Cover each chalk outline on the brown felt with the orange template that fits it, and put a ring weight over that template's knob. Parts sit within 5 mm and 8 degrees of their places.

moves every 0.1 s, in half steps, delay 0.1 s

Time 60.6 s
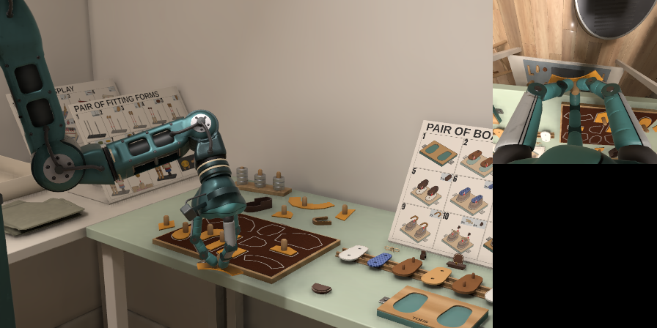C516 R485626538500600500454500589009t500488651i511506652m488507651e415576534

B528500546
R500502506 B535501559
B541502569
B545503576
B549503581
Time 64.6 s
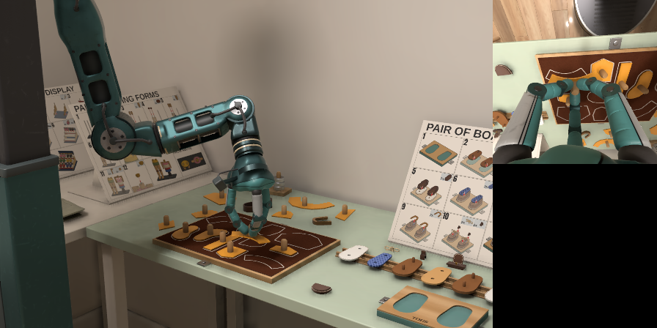C516 R500626577500600500471500596009t500488651i510506651m488507651e430576585

Rm511492493
Rm511492494
Rm511492494
Rm511492493
Rm511492493
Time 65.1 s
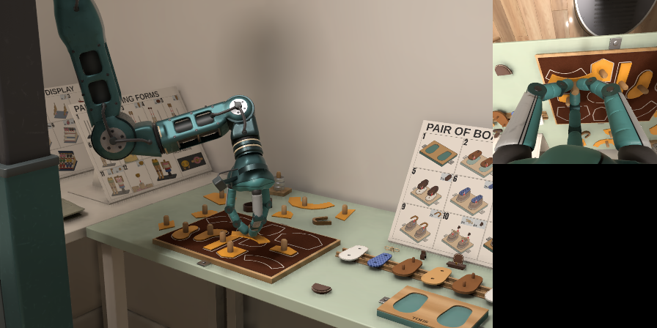C516 R500626577500600500471500596009t500488651i510506651m488507652e430576585

Rm511492493
Rm511492493 B500500500 E492500
Rm511492493 E470500
Rm511492493 E437500
Rm511492493 E403500
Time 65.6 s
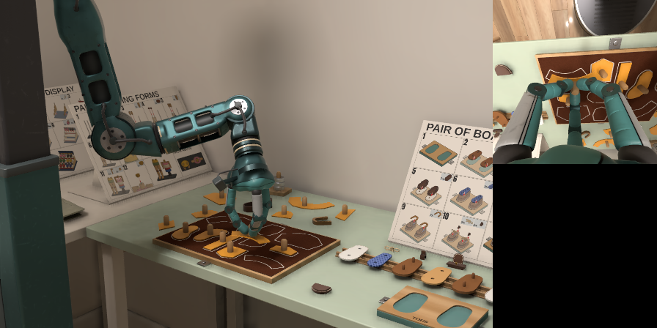C516 R500626577500600500471500596009t500488651i510506651m488507651e430576585

Rm511492493 E377500
Rm511492493 E364500
Rm511491493 E368500
Rm511491493 E386500
Rm511491493 E418500
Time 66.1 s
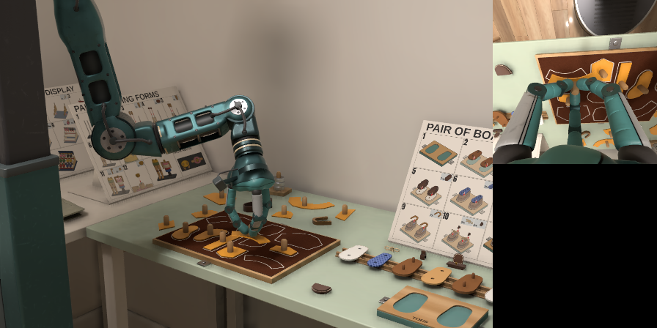C516 R500626577500600500471500596009t500488651i510506651m488507651e430576585

Rm510491493
Rm510491493
Rm510491493
Rm510491494
Rm510491494
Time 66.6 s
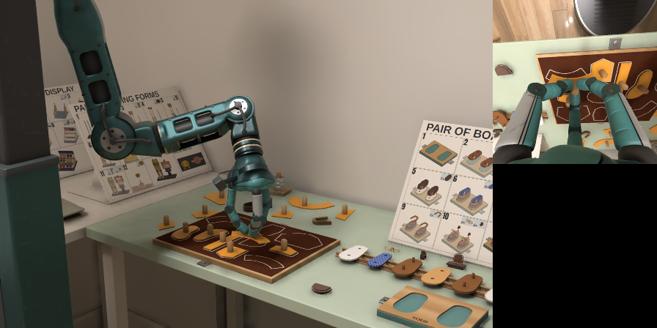C516 R500626577500600500471500596009t500488651i510506651m488507651e430576585

Rm510491494
Rm511491493
R502496501m511491493
R506488501m511491493
R517492501m511491493
R530510500m511491493
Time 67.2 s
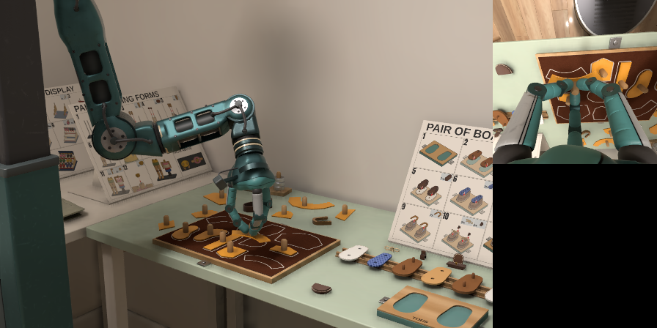C516 R500625577500600500471500596009t500488651i510506651m488507651e430576585

R534534502m511491493
R526554500m510491493
R513560499498500499500m510491493
R504550500m510491494
R501532503t499508496m510491494
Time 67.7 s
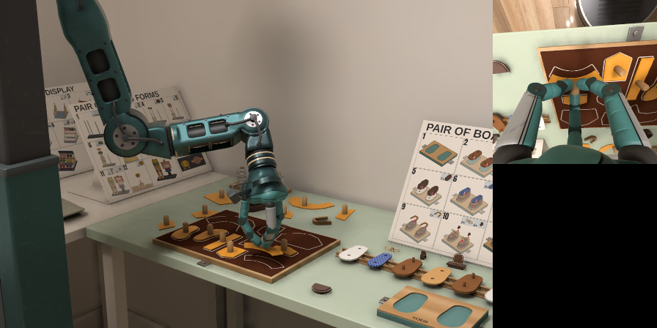C516 R507634577500600500471500596009t500488651i510506651m488507651e436575586

R499518502t499508496m510491494
R500508500t499508496m510491493
Rt499508496m510491493
Rt499508496m510491493
Rt499508496m510491494
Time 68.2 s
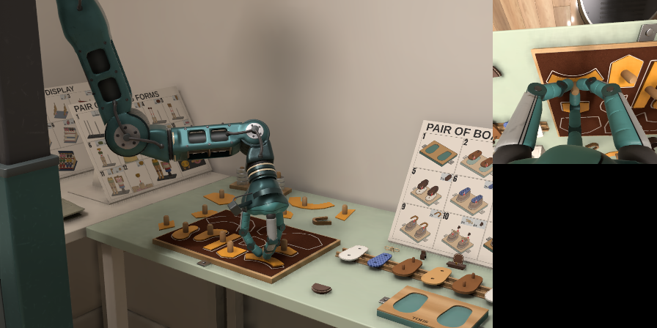C516 R507639578500600500471500596009t500488651i510506651m488507651e436575586

Rt499508496m510491494
R500500500t500504498i493496496m506495497
R500502500t500501500i499500500m501499500
Rt500499500i501500500m499500500
Rt500498500i501501500m499501500
R500496500t500498499i502501499m498501499
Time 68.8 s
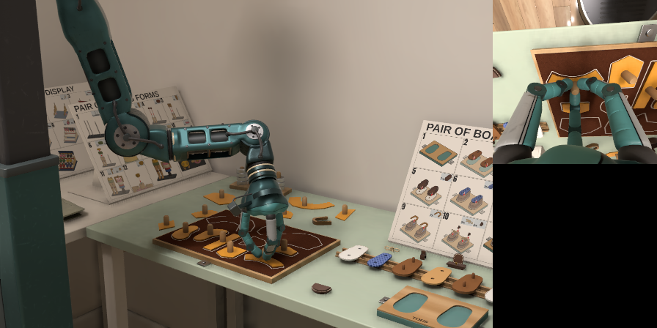C516 R507639578500600500471500596011t500487652i512507652m487508652e436575586

R500492500t500497499m498501499
R500486500t500491500i508504500m493504500
R500478500t500486501i513507501m488507501
R501470509500494500500t500486501i513507501m489507501
R504466526500480500500t500491501m493504501
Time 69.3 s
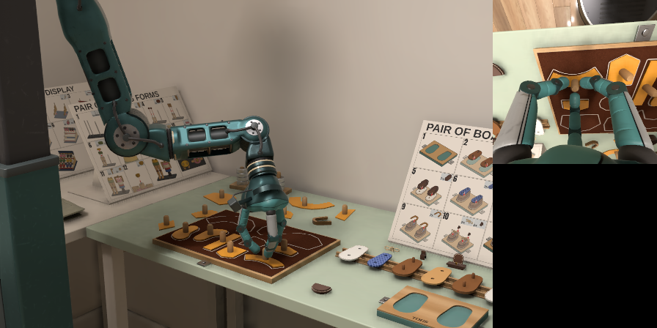C516 R507637577500600500471500596028t500478652i518511652m480511652e436575586

R510466552500462500500
R517470583500438500500
R520478606500424500500
R522486618502418501500
R524490623502420501500
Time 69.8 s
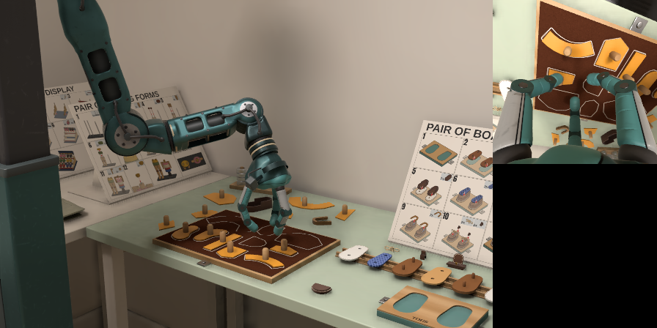C516 R510629594500600499435501576045t500469653i527515652m473515653e435575589

R525494626502422501500
R525500626500426500500
R525504626503428499500
R523506625503428499500
R524510623503428499500
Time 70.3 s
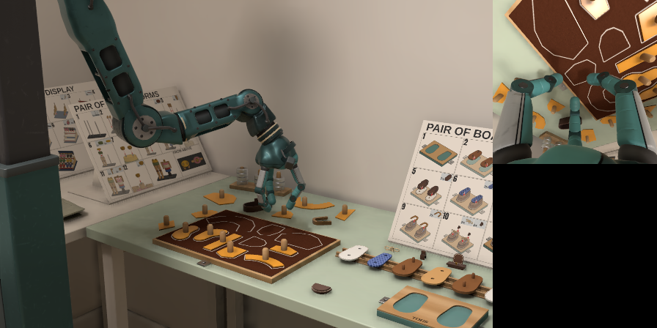C516 R516628626500600499401500517045t500469653i527515652m473515653e441573598

R522516616502434501500
R520520600502440501500
R515524578503452499500
R510528552503468499500
R505526528502484501500
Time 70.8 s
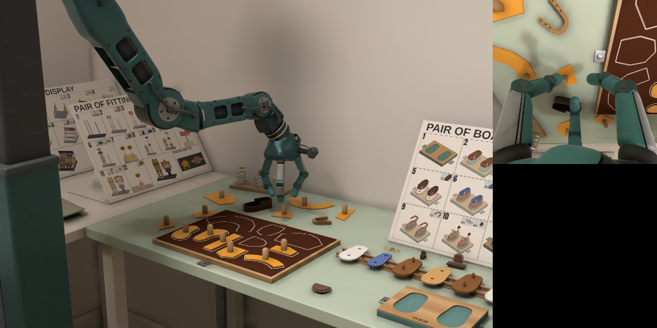C516 R521632654500600499408500461045t500469653i527515652m473515653e451565609

R503518512502494501500
R501510503
hold
hold
hold
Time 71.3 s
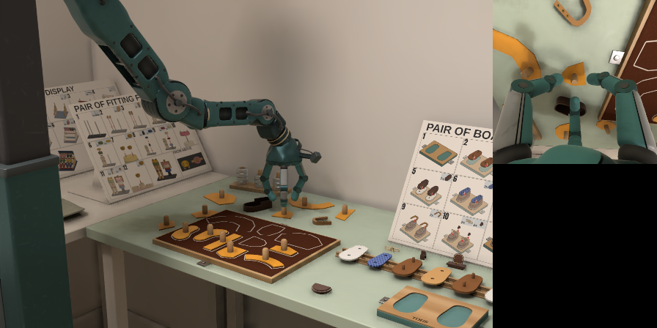C516 R521636658500600500411500454045t500469653i527515652m473515653e454563612

R500514500t500502500i498499500m502499500
R499528502t500508500i494496500m507496500
R499532502t500512500i490494500m511494500
R499526502t500512500i490494500m511494500
R500516500t500512500i490494500m511494500
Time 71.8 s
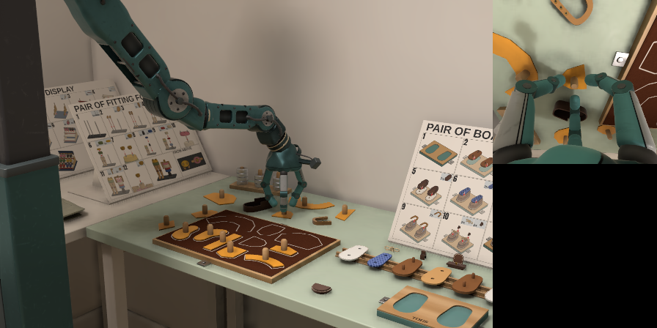C516 R521641658500600500411500454033t500476653i522513652m479512653e455562613

R500508500t500502499i497498499m503498499
Rt500506497i493496496m508495496
Rt500503500i497498500m502499500
R500498500t500503500i497498500m503498499
R500496500t500506498i493496497m508496496
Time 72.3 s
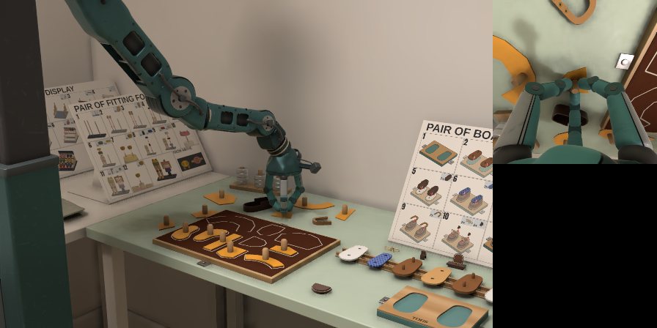C516 R521643658500600500411500454011t500486651i513507651m489507651e456561614

R498484499t500510495i487493492m513492492
R499470497
R498456495500506500500t500509495
R496450485500516500500
R485454463500540500500
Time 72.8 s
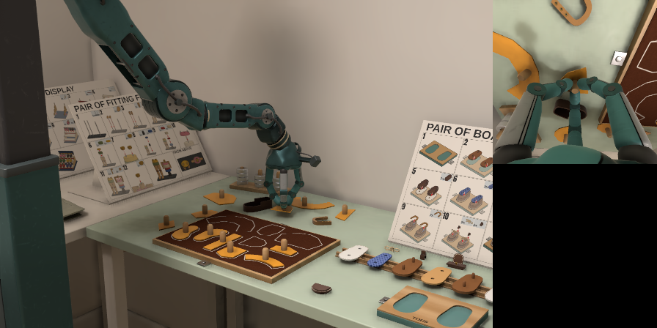C516 R521637657500600500410500456009t500487652i512507651m490506651e454563612

R477464438500564500500
R467474414500582500500
R463480399500592500500
R459488391499598502500
R460494390497598501500
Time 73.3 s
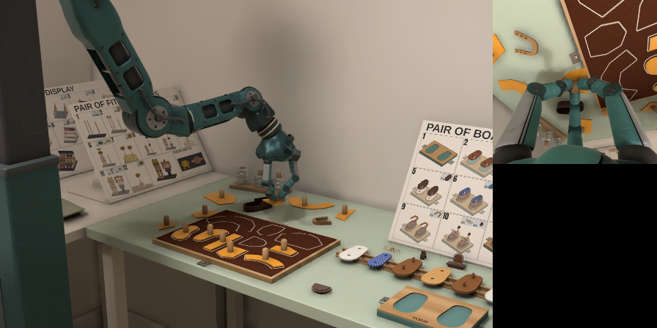C516 R515628640500600501401500511009t500487651i512507651m490506651e443570603

R462500390497598501500
R464506396497596501500
R468512408499592502500
R471516420499584502500
R477524436497570501500
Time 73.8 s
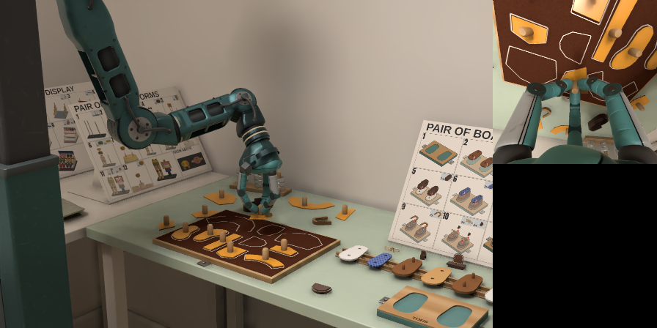C516 R505628614501600501443499582009t500487651i512507651m490506651e437574596

R483532454497552501500
R489542474497530501500
R496544490
R499534497
R500518500
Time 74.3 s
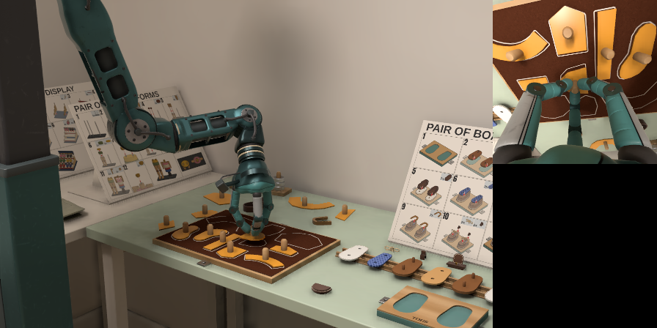C516 R501637603500600500480500598009t500487651i512507651m490506651e437574593

hold
hold
hold
Rt500504498i494497497m506497497
R500502500t500501500i499500500m501500500
Rt500499500i501500500m499500500
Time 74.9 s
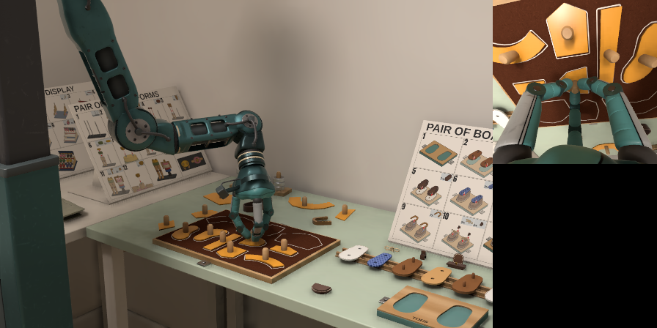C516 R501639603500600500479500598010t500487652i512507651m489506651e438574594

R500498500t500498500i501501500m499501500
R500496500t500498500i502501500m498501500
R500490500t500497500i502501500m498501500
R500482500t500491500i508504500m492505500
R500472504t500486500i513507500m487508500
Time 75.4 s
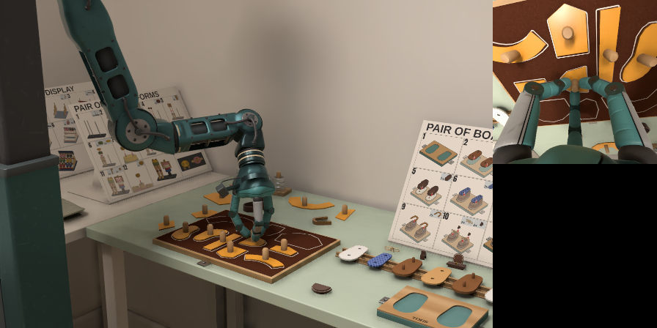C516 R501638603500600500479500598016t500483652i515508652m487508652e438574594

R495456517500494500500t500487501i511506501m488507501
R491440537500488500500m491505501
R484434567500478500500t500497500
R480436592500472500500i502501500
R474444606503466499500
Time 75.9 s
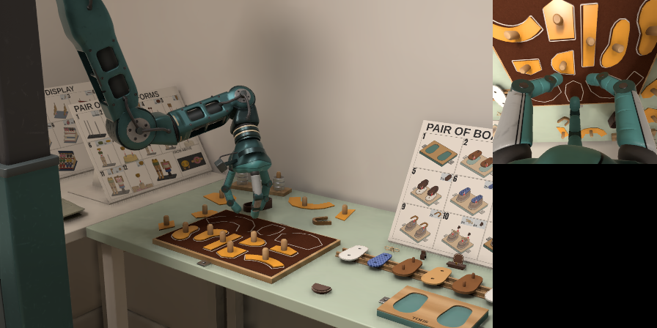C516 R499624613501600500469500595045t500469653i526515652m473515653e437574596

R474448613504466495500
R473454615504466495500
R472458616504466495500
R471460618503468499500
R471462618502470501500
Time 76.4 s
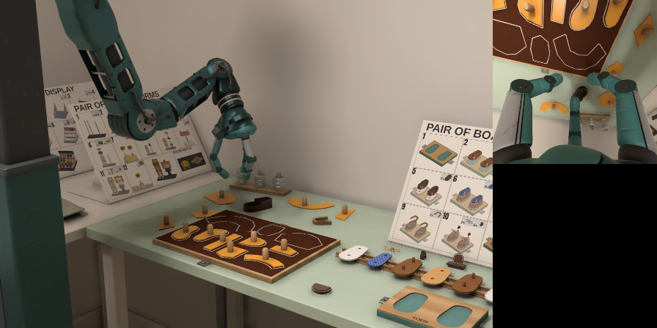C516 R492612643504600503441500581046t500469652i527516652m473516653e437572606

R474464617502472501500
R474466617500472500500
R474466617498474504500
R473468615496476505500
R476472603496482505500
